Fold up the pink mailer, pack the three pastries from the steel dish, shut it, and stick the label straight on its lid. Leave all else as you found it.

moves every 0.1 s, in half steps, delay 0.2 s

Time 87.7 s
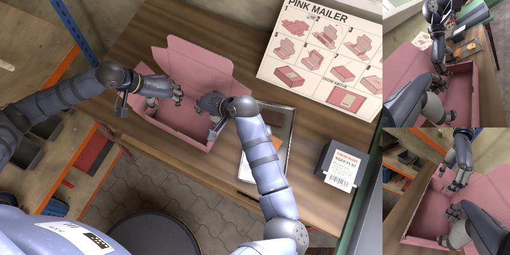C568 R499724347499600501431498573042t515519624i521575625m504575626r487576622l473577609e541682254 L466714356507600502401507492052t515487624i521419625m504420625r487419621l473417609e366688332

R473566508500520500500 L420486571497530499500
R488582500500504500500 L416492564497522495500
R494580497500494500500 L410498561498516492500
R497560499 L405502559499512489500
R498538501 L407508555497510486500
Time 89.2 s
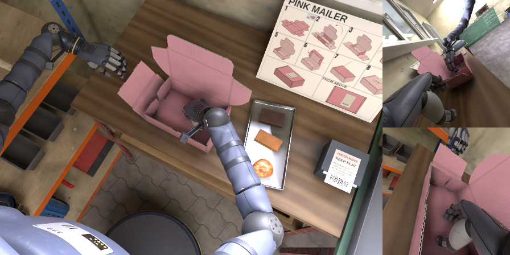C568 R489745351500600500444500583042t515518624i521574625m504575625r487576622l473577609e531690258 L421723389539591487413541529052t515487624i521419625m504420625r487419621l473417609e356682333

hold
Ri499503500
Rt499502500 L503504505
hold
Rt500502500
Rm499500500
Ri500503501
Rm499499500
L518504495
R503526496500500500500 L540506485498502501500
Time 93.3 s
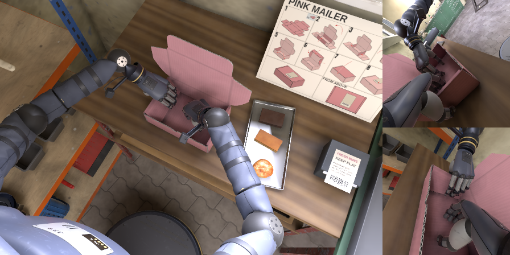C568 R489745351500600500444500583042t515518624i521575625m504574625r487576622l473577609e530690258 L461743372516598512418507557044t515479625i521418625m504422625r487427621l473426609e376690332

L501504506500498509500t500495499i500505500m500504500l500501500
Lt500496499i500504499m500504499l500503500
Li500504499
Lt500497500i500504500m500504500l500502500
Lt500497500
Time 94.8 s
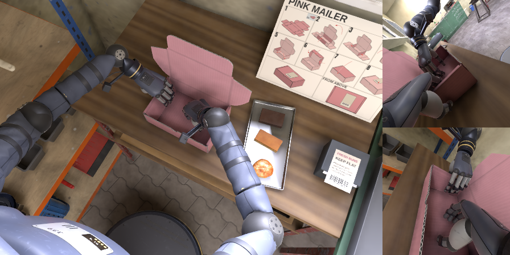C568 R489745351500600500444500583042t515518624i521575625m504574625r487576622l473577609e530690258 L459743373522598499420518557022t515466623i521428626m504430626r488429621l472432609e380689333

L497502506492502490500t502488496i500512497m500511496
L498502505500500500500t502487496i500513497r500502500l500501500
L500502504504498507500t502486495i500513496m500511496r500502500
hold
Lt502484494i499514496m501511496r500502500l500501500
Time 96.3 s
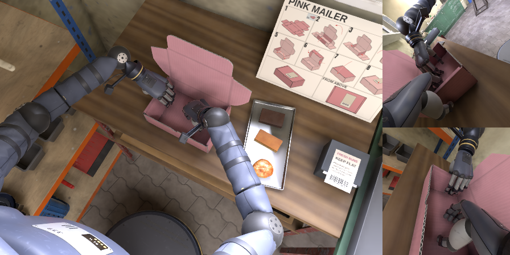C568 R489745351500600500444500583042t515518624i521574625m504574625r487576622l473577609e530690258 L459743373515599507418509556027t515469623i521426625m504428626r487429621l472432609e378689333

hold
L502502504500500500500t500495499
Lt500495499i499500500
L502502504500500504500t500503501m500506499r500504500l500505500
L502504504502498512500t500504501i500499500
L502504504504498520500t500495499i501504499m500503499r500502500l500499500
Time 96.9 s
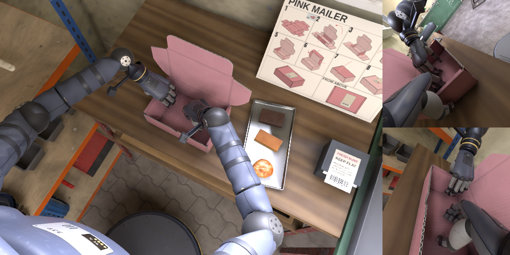C568 R489745351500600500444500583042t515518624i521574625m504574625r487576622l473577609e530690258 L460743372508599513417500556030t515471623i521425625m504427626r487429621l472430609e378688334

L500504504509498520500t501480494i500511498m500505498e508482514
L498504505511496519500t503469488i500517496m500507497
L498502505509496516500t503471488i499516496m500509497
L498504505t503472488i500517496m500512497r500502500l500501500
L497504506493502492500i500517496
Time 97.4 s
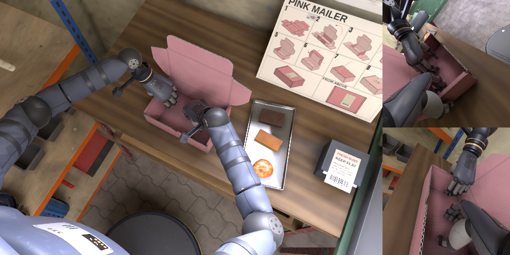C568 R489745351500600500444500583042t515518624i521575625m504574625r487576622l473577609e530690258 L459743373492598519417483553023t515467623i521429624m504429625r487432621l472430609e380685336

L495502507485504476500t504474488i500516496m500510497r500503500l500503500
L497500506481504469500t504475489i499514496m501508498r500503500l500503500
L501500502479506470500i499511497r500503500l500504500
L503500501479506470500t503479491i499512497m500505499r500503500l500503500
L503500501479504470500i500513496m500507498r500503500l500503500
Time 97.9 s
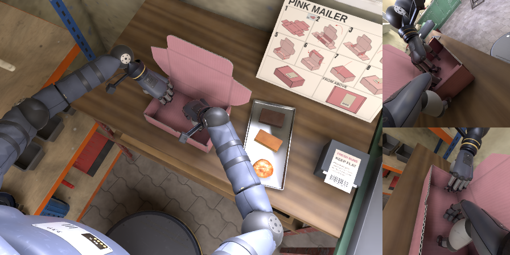C568 R489745351500600500444500583042t515517624i521574625m504574625r487576622l473577609e531690258 L457744374507599510417500556004t515457620i521438623m504438623r487436621l472433609e378686335

L504500500485502476500t503479490i500514495m500508497r500503500l500503500
L507500501491502484500t504478490i500515495m500509497r500503500
Li499515494m500509496r501505498
Ll501502500
hold
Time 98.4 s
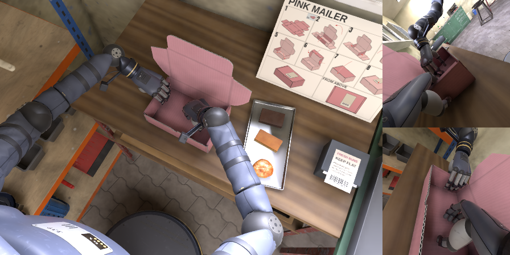C568 R489745351500600500444500583042t515517624i521574625m504574625r487576622l473577609e531690258 L457744374526596497421524556003t515457621i522439625m504439624r487439622l472437609e379689333

hold
R503484494l500501500 L508500498503500505500t503480491i499512496r500502499l500502499
R503442494t500501500i500502500m500503500r500502500l500503500 L510498497507498512500t502485494i499509497m501506497
R502406499t500494500i500506500m500507500r500506500l500506500 L507498496510498518500t502490496i500507497m501505497r500501500
R495402496501502502500t500490500i500509500m500508500r500507500e527464508 L503498496510498515500t501494498i500507497
R479418495503512501500l500505500 L501500497507498508500t500496499m500504498r500499500l500499500
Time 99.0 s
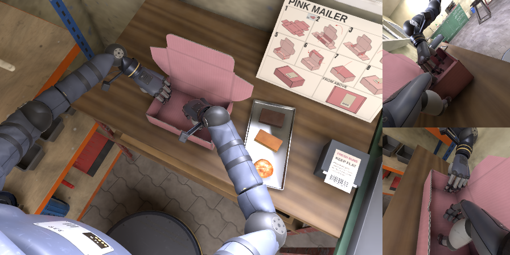C568 R489740351500600500444500583039t515521624i521574625m504575625r487576622l473578609e533689258 L458744374521598499420518557003t516457621i520437625m504439624r488440621l473439609e379688334

R461440496505524502500 Lt500497499i500507498r500501500
R435466497508538502500 Li500506499
R416486496511548503500 Lt500497500i500505499m500503499r500501500
R406496499511552503500 Lt499497500l500499500
R404500504512552505500
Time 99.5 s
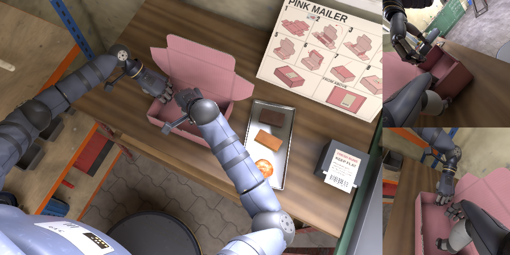C568 R481721350499600504459496591057t515511624i521583625m504583625r487583622l472585609e534686259 L459744374514599504418509556005t516459622i521438625m504439624r488440621l473439609e379688334

R409508513511540503500 Lt500496499m500504499
R422514520507524501500
R451514515502512499500 Ll500499500
R479508507
hold
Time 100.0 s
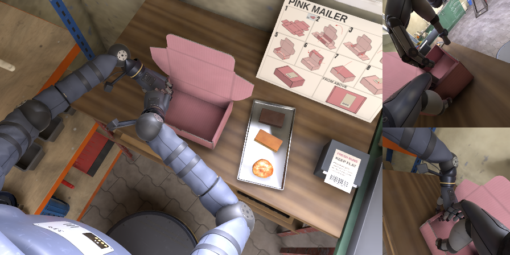C568 R457722352500599514498486599057t515511624i521583625m504583625r487583622l472585609e514697265 L458744374514599504418509556005t516459623i521438625m504440624r488441621l473438609e378688334

L500500500501500502500
hold
hold
hold
hold
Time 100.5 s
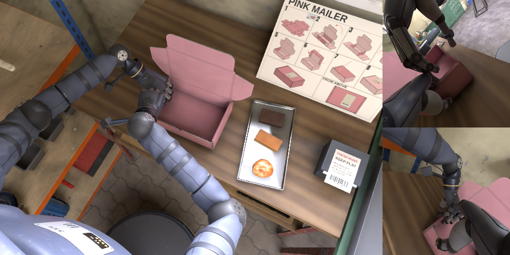C568 R454722353500599514499486599057t515511624i521583625m504583625r487583622l472585609e511697267 L458744374514599505418509556005t516459623i521438625m504440624r488441621l473437609e378688334

R499500498 L499500498
R499498498 L498500496
R499498498
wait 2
R509516500501494502500
R515530499501486502500 Lt499497499i500504499l500499500
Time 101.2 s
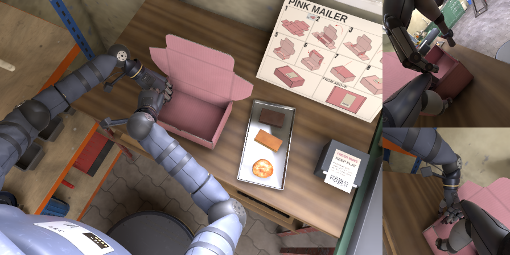C568 R454722353500599514499486599057t515511624i521583625m504583625r487583622l472585609e511697267 L458744373514599505418509556005t516460623i521438625m504440624r488441621l473437609e378688334

R515536499 Li500503499m501502499
R513540499m499503501 Lt499498499
R512540500m498506501 L501498497i500502500m500501500
R512534500m498509502 Ll500499501
R513532499m498510501 Lt499498500i500502500
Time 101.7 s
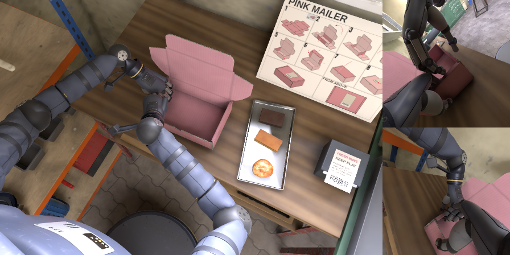C568 R456728352498599516493484598054t515511624i521583625m505577624r487583622l472585609e514699263 L458744374513599504417509556006t516460623i521438625m504440624r488441621l473436609e379688334

Ri500499501m498510501 Lr500499500
R511528503m497510501 Ll500501500
Ri500497501
Rm497510500 Lt500497499
R512532505i500496501m497510500 Lt500499500i500501500m500501500
R514538504 Lt500501500i500499500m500499500l500499500
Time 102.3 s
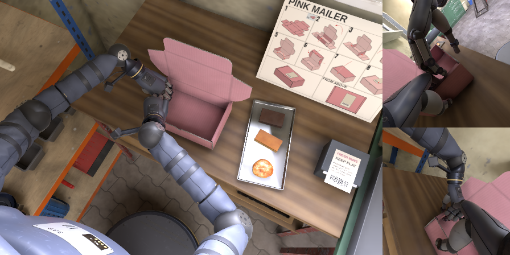C568 R457729352497598519492481598057t515511624i521585625m505580626r487583622l472585609e514700261 L458744373513599504417509556007t515461624i521438625m504440625r488440621l473435610e379687334

R517542502i500495501m497510500 Lt500502500i500498500m500498500r500498500l500497500
R517548502m497510500 Lt500503500i500497500m500497500r500497500l500496500
R518552504486504496500i500494501 Lt500504500i500496500m500496500r500495500l500495500
R520554503i500492501 Lt500512500i500490500m500490500r500490500l500491500
R520556503 Lt500516500i500483499m500487500r500489500l500489500
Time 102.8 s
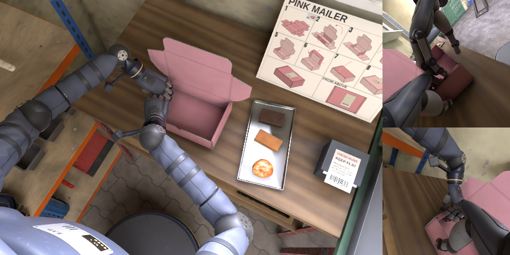C568 R457730352496598521492478597059t515511624i521587625m504583626r487583622l472585609e515701259 L458743373512599503417509555012t515464624i521436625m504438625r488438621l473433610e379687334

R521558505i500490500m497509499 Lt500514500i500484499m500491500r500491500l500493500
Ri499488500m497508499 Li500488499
Ri499487500 Li500494500
Ri498485501
Li500500501
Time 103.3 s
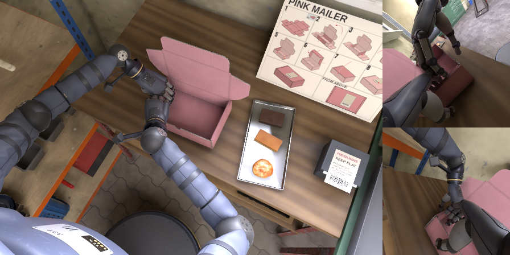C568 R457730351496597524491476597061t515510624i522589625m504584625r487583622l472585609e515701258 L458743373512599503417508555043t515480624i521417624m504426625r488425621l473422610e379687334

Rt500497500i498487501m497510500r500503500l500502500 Li500502500
R514534508t500489500i498496502m497520499r500512500l500507498e495486523 Li500504500
R505506513t500487500i498499502m497525498r500513500l500509498 Li500504500
R504474516i498501502m497525498r500510499 Li500504500
R508446514i499503500m497523497r500508499 L500506496i500503500
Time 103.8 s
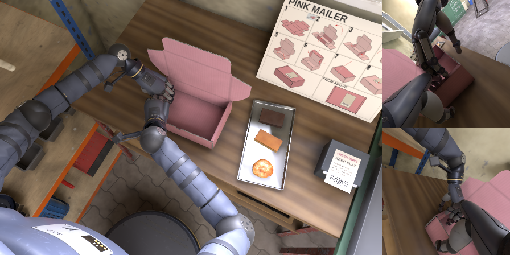C568 R457730351496597523491477597065t515507624i521588626m504586625r487587622l472588609e516701259 L458743373512599503417509555045t515481624i521417625m504426625r488425621l473422610e379687334

R540440494492494498500i500506499m497522496r500507499l500503499 L495478491501492502500i500503500
R586462466495480498500i501506498 L492440486497480504500i500502501
R613496445494474497500i501505499m498515497r500499500e607466437 L492408489496470505500i500502501m500499501
R618502440494472497500i501503499m502492502 L486406496494466506500i500502500
R615504444494472497500m503485503 L470416500494462506500i500503500e437472505
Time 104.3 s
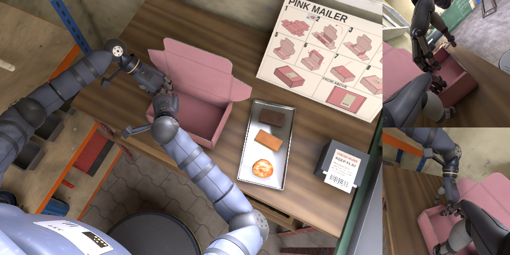C568 R469721347498599513483487598091t515497624i520594626m501612622r487600621l472597606e523695259 L457734373511599500412510546042t515481624i521422625m504426625r488425621l473422610e375686335

R612504446495472498500m503485502r500499500 L451428506495460503500
R611502441493472499500m501492501 L436434508497458499500i500501500
R613502440495472498500 L430436506498456501500
R614502442495470498500 L428438505498456501500
R615504444495470498500 L430440506500456500500
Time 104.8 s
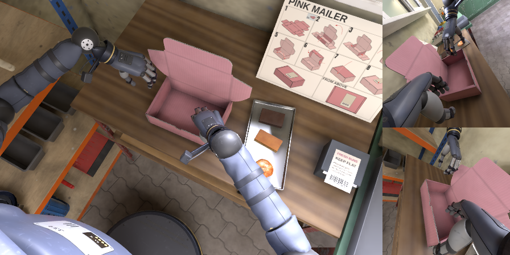C568 R500722331498600508458492590084t515497624i521596625m504597625r487597621l472597606e548683238 L445713374508600499401508510041t515481624i521425626m504424626r488425621l473422610e357680335

R613504445495472498500 L451458506500468500500
R612504443494472497500 L479482503
R611504444494472497500
R605506447495474498500
R575504461496480500500
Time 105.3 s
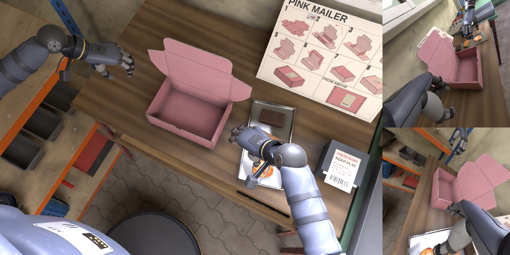C568 R531722315499600503435497576084t515497624i521596625m504596625r487597621l472597606e558670220 L432702375508600501402508483041t515481624i521425625m504424626r488425621l473422610e340673330

R535500481497490499500
R509500495
hold
hold
hold
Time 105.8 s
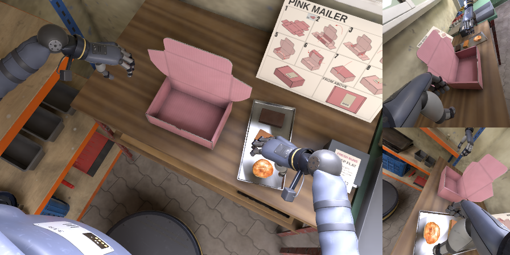C568 R544723308499600501427499568084t515497624i521596625m504596625r487597621l472597606e559667215 L433702375508600501402508483041t515481624i521425625m504424626r488425621l473422610e340673330

R500528500
R500556500499498498500
R499568498
R500566500
R499560498
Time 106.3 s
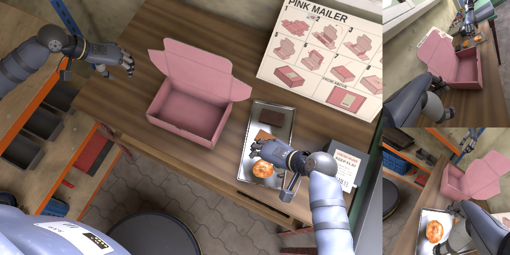C568 R544731308500600500426500567084t515497624i521596625m504596625r487597621l472597606e559669216 L433702375508600501402508484041t515481624i521425625m504424626r488425621l473422610e340673330

R499550498
R499536498
R500524500e498504505
R500512500
hold
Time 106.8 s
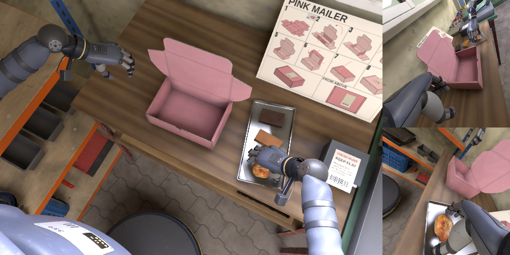C568 R544744307500600500426500567084t515497624i521596625m504596625r487597621l472597606e556676218 L433702375508600501402508484041t515481624i521425625m504424626r488425621l473422610e340673330

hold
Rt500505500i500496500m500496500r500495500l500497501
Rt500513500i500488500m500488500r500487500l500490503
Rt500513500i500488500m500488500r500487500
Rt500512500i500489500m500488500r500488500l500490502
R500502500t500502500i500499500m500499500r500495500
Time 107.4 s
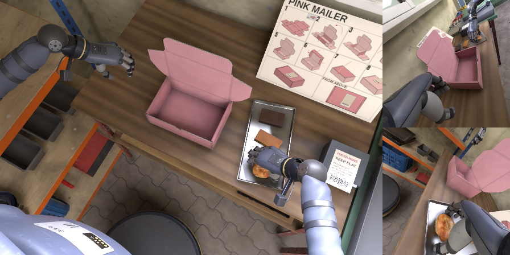C568 R544745307500600500426500567075t515502624i521591626m504593625r487592621l472593608e556675219 L433702375508600501402508484041t515481624i521425625m504424626r488425621l473422610e340673330

Rt500506500i500497500m500499500r500496500l500494500
Rm500499500r500497500
Ri500497500
Rt500504500i500496500m500497500r500497500l500498500
Rt500504500l500498500
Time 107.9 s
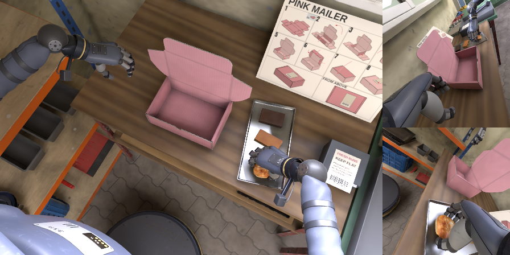C568 R544745308500600500426500567055t515513624i521583625m504584625r487580621l472581609e556675219 L433702375508600501402508484041t515481624i521425625m504424626r488425621l473422610e340673330

Rt501505500i500496500m500497500r500498500l500498500
Ri500496500m500497500r500498500l500498500
R500498500t501505500r500498500l500498500
R500486500i500496500m500497500r500497500l500497500
R500460500
R498420501t500501500r500497500l500497500 L500500500
R489400506500502500500m500498500
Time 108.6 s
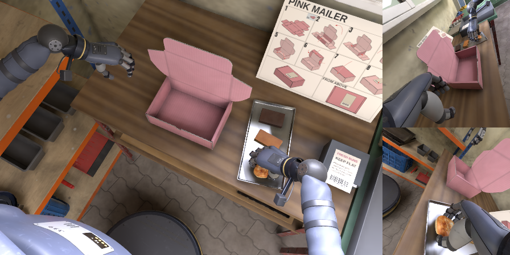C568 R544745307500600500426500567047t515517625i521579626m504580625r487576621l472577609e556675218 L433702375508600501402508484041t515481624i521425625m504424626r488425621l473422610e340673330

R474408519500508500500r500498500
R455434534500518500500
R431464549500526500500i500498500l500499500
R411486562500532500500r500499500
R403496569500536500500e486520562
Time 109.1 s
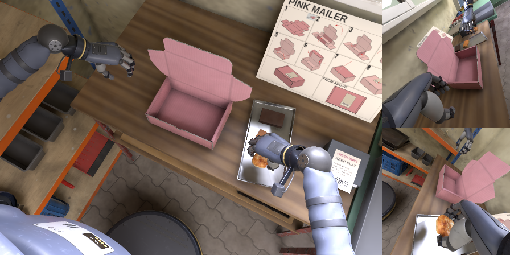C568 R539723312501600500431500572046t515516625i521577626m504578625r487572622l472574609e559668218 L433702375508600501402508484041t515481624i521425625m504424626r488425621l473422610e340673330

R401498573500538500500m500499500
R401500573501538502500r500499500
R400500571501538502500
R400500571502538499500
R400500571502538499500r500499500
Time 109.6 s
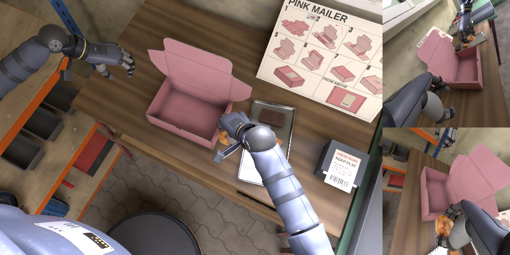C568 R513721330500600500458501591046t515516625i521577626m504578625r487572622l472573609e554675235 L433702375508600501402508484041t515481624i521425625m504424626r488425621l473422610e340673330

R400500571500538500500
R400500571500538500500
R401502570502538499500
R409510566502536499500e403510581
R422526557500530500500
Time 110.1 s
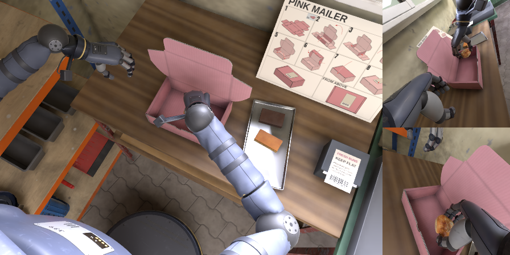C568 R489721348500600500488500599046t515516625i521577626m504577625r487572622l472573609e535684261 L433702375508600501402508484041t515481624i521425625m504424626r488425621l473422610e341673330

R443552542500522500500
R471584525500514500500
R489592513
R500570504500502500500
R504546498
